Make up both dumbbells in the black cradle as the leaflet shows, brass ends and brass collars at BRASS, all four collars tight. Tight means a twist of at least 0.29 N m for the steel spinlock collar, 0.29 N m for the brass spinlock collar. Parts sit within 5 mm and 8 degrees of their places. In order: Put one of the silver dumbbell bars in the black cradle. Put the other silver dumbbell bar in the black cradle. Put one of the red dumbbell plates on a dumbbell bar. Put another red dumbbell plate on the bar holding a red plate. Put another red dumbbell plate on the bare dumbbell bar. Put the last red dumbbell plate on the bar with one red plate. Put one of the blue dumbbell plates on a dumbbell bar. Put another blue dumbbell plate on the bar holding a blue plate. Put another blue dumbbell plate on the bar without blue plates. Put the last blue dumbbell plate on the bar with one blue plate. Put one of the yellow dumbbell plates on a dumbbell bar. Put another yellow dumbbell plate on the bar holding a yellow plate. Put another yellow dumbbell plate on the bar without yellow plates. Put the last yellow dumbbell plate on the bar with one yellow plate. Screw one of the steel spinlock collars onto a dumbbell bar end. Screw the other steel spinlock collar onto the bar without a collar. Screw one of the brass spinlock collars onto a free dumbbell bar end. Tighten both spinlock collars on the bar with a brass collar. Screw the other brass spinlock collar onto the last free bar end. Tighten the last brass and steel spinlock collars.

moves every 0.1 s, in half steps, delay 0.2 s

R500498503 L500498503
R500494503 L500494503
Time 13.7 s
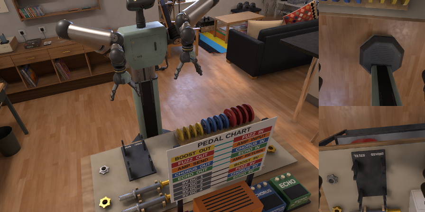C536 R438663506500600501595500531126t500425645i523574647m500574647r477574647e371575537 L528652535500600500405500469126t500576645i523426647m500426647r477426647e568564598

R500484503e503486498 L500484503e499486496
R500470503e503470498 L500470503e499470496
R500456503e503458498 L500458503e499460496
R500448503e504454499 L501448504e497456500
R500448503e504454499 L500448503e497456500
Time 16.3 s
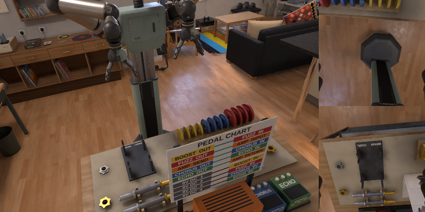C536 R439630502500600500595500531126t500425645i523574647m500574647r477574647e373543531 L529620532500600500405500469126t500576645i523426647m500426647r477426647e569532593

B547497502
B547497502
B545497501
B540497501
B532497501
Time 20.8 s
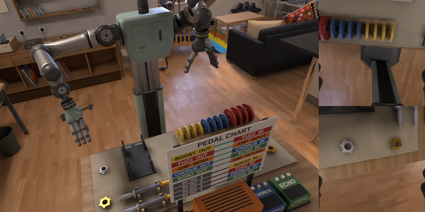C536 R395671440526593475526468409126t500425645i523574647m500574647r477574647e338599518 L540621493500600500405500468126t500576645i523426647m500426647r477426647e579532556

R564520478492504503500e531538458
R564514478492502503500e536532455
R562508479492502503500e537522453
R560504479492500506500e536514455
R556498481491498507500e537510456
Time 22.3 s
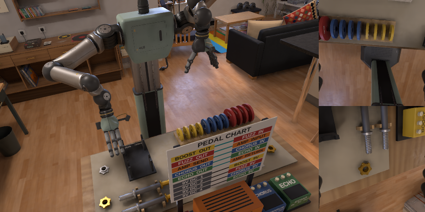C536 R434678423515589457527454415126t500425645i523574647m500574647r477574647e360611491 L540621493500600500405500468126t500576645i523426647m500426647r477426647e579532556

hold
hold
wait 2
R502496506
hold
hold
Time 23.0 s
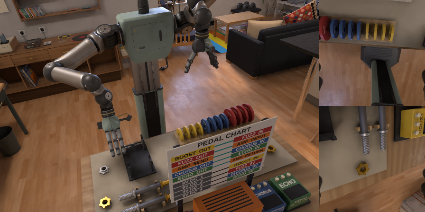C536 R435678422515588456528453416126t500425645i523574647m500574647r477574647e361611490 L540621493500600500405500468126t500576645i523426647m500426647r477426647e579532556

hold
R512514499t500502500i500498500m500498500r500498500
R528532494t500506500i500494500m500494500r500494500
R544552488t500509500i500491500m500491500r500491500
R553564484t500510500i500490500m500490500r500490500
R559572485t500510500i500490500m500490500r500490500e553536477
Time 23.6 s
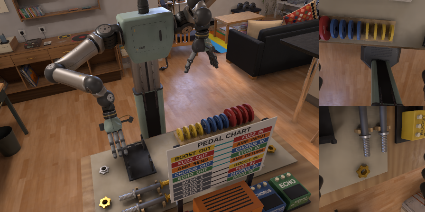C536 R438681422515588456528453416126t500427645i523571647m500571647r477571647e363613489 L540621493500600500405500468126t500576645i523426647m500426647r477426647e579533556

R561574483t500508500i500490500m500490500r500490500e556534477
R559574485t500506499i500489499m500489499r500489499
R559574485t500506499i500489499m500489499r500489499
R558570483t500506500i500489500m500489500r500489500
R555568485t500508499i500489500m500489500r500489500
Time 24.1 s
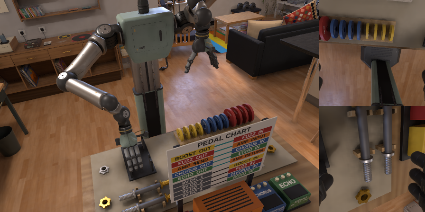C536 R451699417514589456528454416099t500440646i523556647m500556647r477556647e377623483 L540621492500600500405500468126t500576645i523426647m500426647r477426647e579532556

R543554490t500509499i500489500m500489500r500489500
R531538494t500510500i500489500m500489500r500489500
R515518496t500510500i500490500m500490500r500490500
Rt500510500i500495500m500495500r500495500
Rt500510500i500496500m500496500r500496500
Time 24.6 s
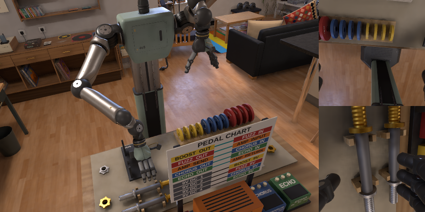C536 R465718412514589456528454416070t500451645i523538646m500538646r477538646e392632481 L540621493500600500405500468126t500576645i523426647m500426647r477426647e579532556

Rt500510500
R500498503t500502500
Rt500510498i500493499m500493499r500493499
Rt500502500i500499500m500499500r500499500
R497508500t500502500
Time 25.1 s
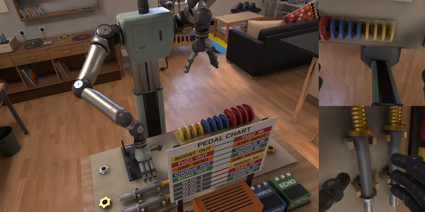C536 R466719412514588455528453416051t500463645i523532646m500532646r477532646e392632481 L540621493500600500405500468126t500576645i523426647m500426647r477426647e579532556

R491526495t500501501
R485542491500502500500
R483548488e518512501
R490546487
R497536487
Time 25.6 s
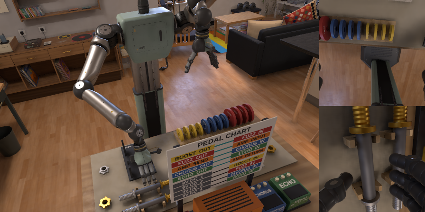C536 R464724411514588456527453416046t500467645i523530646m500530646r477530646e393634482 L540621493500600500405500468126t500576645i523426647m500426647r477426647e579532556

R501534489498500501500
R504528489
R504520492
R500508497
R498500501
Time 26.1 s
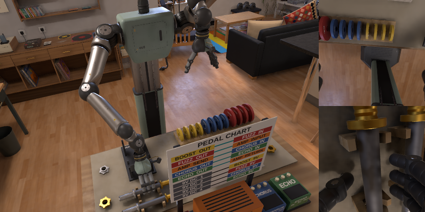C536 R463735407513588455527453416045t500467645i523530646m500530646r477530646e399637482 L540621493500600500405500468126t500576645i523426647m500426647r477426647e579532556

hold
hold
Rt500504500i500497500m500497500r500497500
Rt500507500i500493500m500493500r500493500
Rt500510500i500490500m500490500r500490500
Rt500512500i500489500m500489500r500489500
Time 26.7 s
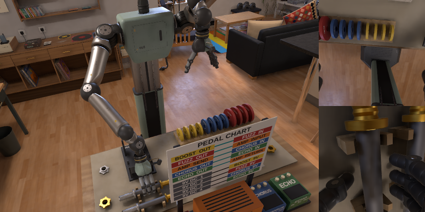C536 R463736406513588455527453416044t500468645i523530646m500530646r477530646e400638482 L540621493500600500405500468126t500576645i523426647m500426647r477426647e579532556

Rt500504500i500499500m500499500r500499500
Rt500508498i500497499m500497499r500497499
Rt500502500i500499500m500499500r500499500
Rt500502500i500496500m500496500r500496500
Rt500499500i500496500
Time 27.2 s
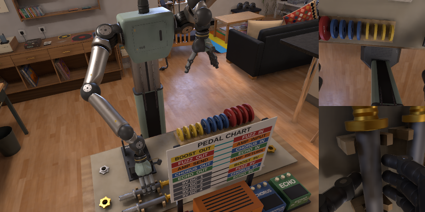C536 R463736406513588455527453416024t500479645i523521646m500521646r477521646e400638482 L540621493500600500405500468126t500576645i523426647m500426647r477426647e579532556

Ri500495500m500495500r500495500
Rt500508497i500497499m500497499r500497499
Rt500519493i500494498m500493498r500493498
Rt500527488i500489496m500489496r500489496
Ri500488495m500488495r500488495
R500486503i500487495m500487495r500487495
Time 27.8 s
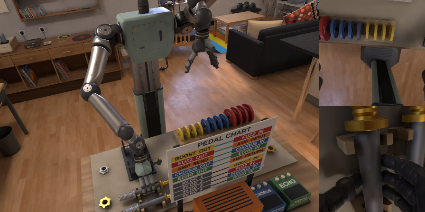C536 R463736406513588455527453416018t500481644i523517647m500517647r477518647e400638482 L540621493500600500405500468126t500576645i523426647m500426647r477426647e579532556

R500466503
R496446508
R492432522
R483420543e449472499
R477410558e440468504
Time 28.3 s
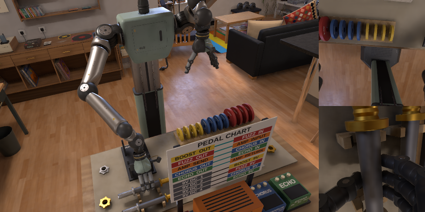C536 R462731407513588455527453416018t500482644i523517646m500517646r477517646e397636482 L540621492500600501405500468126t500576645i523426647m500426647r477426647e579532556

R473414569e437470511
R470428582e440472514
R470446592503500500500
R469468597506500501500
R469486603507500502500
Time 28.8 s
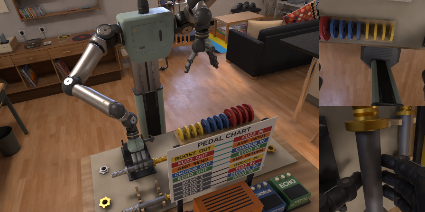C536 R456712425514588455527453416018t500482644i523517646m500517646r477517646e379629485 L540621493500600500405500468126t500576645i523426647m500426647r477426647e579532556

R470496605507500502500
R471500606507500502500e467496523
R471502606507500502500e467496523
R473502605506498501500e468494525
R471502603506498501500e471494525
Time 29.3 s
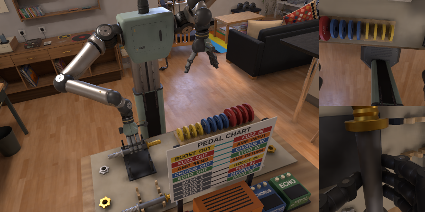C536 R447711452513591460528458413018t500482644i523517646m500517646r477517646e367627492 L540621492500600500405500468126t500576645i523426647m500426647r477426647e579532556

R473500592504500502500e479498522
R481498570504500502500e485500514
R489498544e493500508
R496494518e498498501
Re503498498
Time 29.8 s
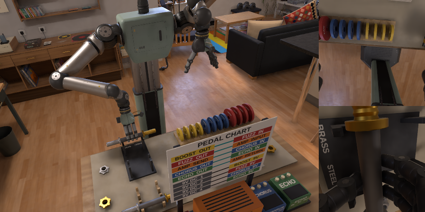C536 R441712474512593464529462412018t500482644i523517646m500517646r477517646e359627499 L540621493500600500405500468126t500576645i523426647m500426647r477426647e579532556

hold
hold
hold
R501502507500500503500
R502514506
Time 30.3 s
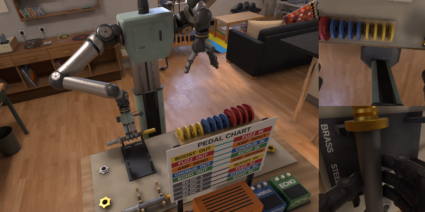C536 R440712475512593464529462412018t500482644i523517646m500517646r477517646e358626499 L540621492500600501405500468126t500576645i523426647m500426647r477426647e579532556

R502520506
R500516503
R500516503
R500516503
R501514504
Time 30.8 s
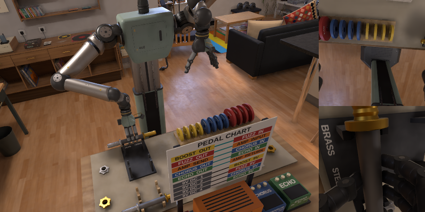C536 R441718475511593464529463412018t500482644i523517646m500517646r477517646e359629500 L540621492500600500405500468126t500576645i523426647m500426647r477426647e579532556

R501512504
R499506506
hold
hold
hold
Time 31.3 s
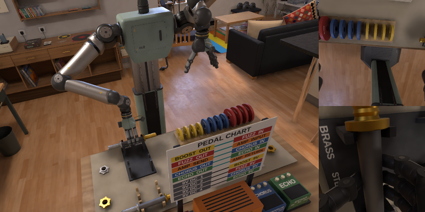C536 R441722475511593464529462412016t500483644i523517646m500517646r477517646e359630501 L540621493500600500405500468126t500576645i523426647m500426647r477426647e579532556

R498506504t500511496i500493498m500493498r500493498
Rt500499500i500499500m500499500r500499500
Ri500501500m500501500r500501500
R501496504t500496501i500502500m500502500r500502500
Ri500502500m500502500r500502500
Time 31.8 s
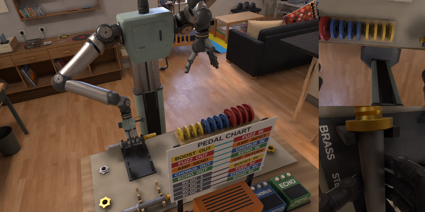C536 R440723475510593464529463412013t500485643i523516646m500516646r477516646e359631501 L540621492500600500405500468126t500576645i523426647m500426647r477426647e579532556

Rt500497500i500502500m500502500r500502500
Rt500494500i500505500m500505500r500505500
Rt500490501i500509500m500509500r500509500
Rt500488501i500511500m500511500r500511500
Rt500490501
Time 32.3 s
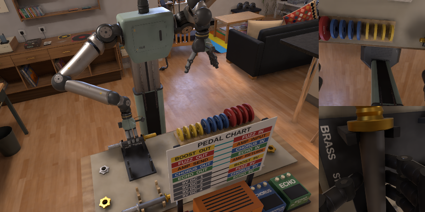C536 R441723475511593464529463412022t500480644i523520646m500520647r477520647e359631501 L540621493500600500405500468126t500576645i523426647m500426647r477426647e579532556

hold
hold
hold
hold
R498488507
R497466515
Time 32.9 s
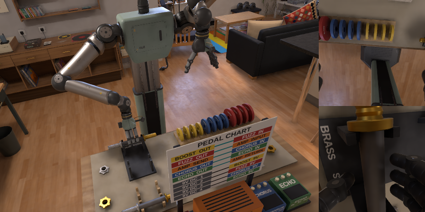C536 R441723475511593464529463412045t500468645i523531647m500531647r477531647e359631501 L540621493500600500405500468126t500576645i523426647m500426647r477426647e579532556

R499450511
R502444496e511482479
R511448469e524484469
R523456432e536488462
R530464408e542492460
